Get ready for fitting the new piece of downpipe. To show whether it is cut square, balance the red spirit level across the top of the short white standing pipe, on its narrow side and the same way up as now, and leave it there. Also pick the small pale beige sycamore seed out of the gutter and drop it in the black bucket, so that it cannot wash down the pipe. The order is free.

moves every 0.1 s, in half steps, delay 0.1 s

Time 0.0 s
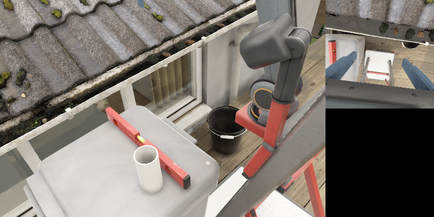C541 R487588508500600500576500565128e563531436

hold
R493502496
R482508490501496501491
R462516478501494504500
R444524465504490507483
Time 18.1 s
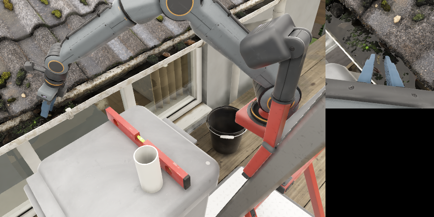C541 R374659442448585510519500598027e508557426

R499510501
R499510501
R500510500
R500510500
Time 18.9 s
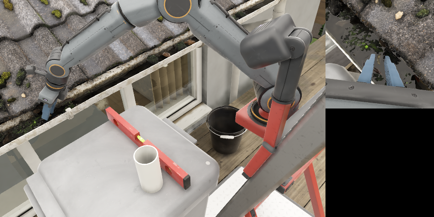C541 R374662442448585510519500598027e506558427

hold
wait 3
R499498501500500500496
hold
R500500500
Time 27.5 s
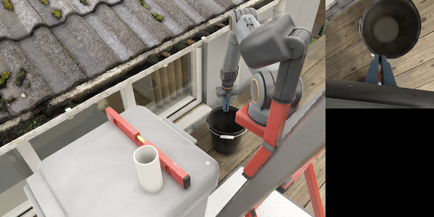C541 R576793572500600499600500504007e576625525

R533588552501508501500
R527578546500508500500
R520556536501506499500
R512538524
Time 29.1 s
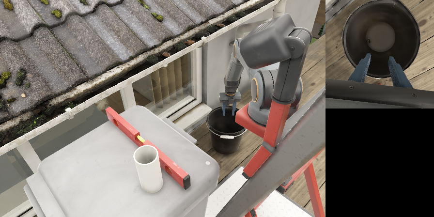C541 R583814585500600500600500497050e582658523

hold
hold
hold
hold
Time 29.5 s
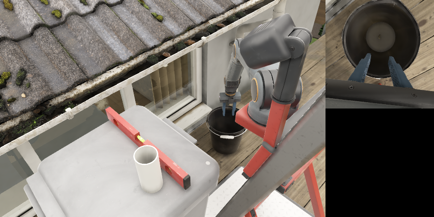C541 R583814585500600500600500497050e582658523

hold
hold
R496488493500498500500
R490472484500496500500
R482448473501494499500
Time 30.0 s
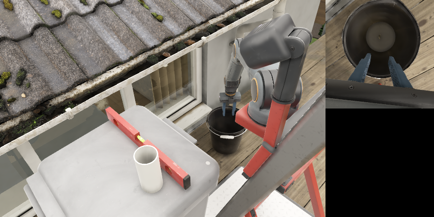C541 R583814584500600499600500497050e582657523

R476432460500492500500
R469414453500490500500
R467408445499488501500
R465402443497488500500
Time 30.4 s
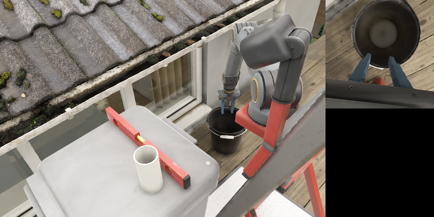C541 R578801577500600501600500503050e579637526

R465404443497488500500
R465402445499488499500
R466404444499488501500
R465402443499488501500
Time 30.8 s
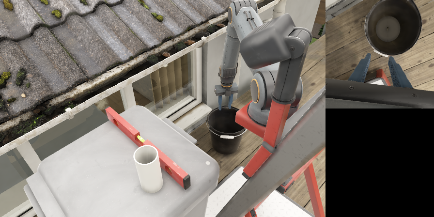C541 R571780565500600501599500512050e573612523

R465404443497488500500
R463402444499488499500
R466404444497488500500
R465402443497488500500
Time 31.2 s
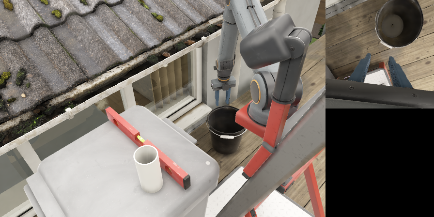C541 R564760553500600501598500520050e568591516

R463404444497488500500
R462404442499488501500
R462406442499488501500
R460408441499488501500
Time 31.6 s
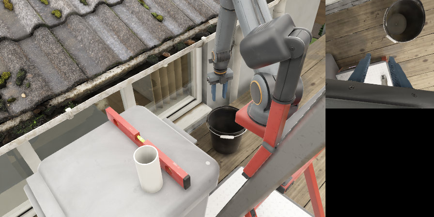C541 R557740541500600501596500528050e564571503

R458410441497488500500
R459410440497488500500
R456410439500490500500
R455412438500490500500
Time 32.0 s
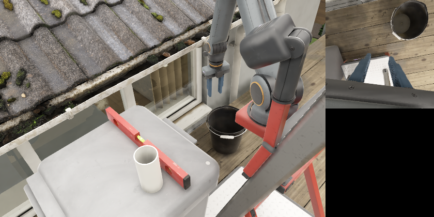C541 R548721528500600500593500537050e560554486

R452414435497488500500
R451414437497488500500
R451414437499490501500
R449416435499490501500
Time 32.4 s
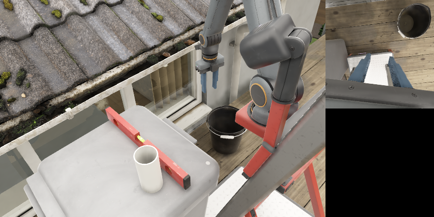C541 R538701513500600501589499545050e560538460

R448420434499490501500
R445420434497490500500
R444420432497490500500
R444422432499490501500
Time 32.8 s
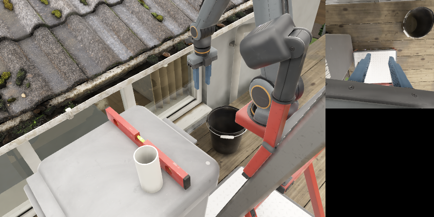C541 R529686501500600501586499550050e564533444

R442424431499490501500
R441424432497492500500
R439424431497492500500
R441426429499490501500
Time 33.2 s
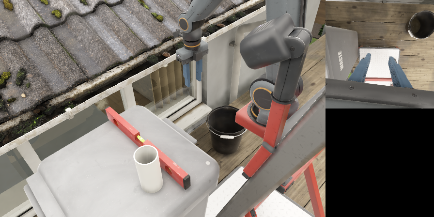C541 R517670486500600501583499556050e571530428

R440430428499490501500
R438436423497492500500
R437440419497494500500
R439446412499494501500
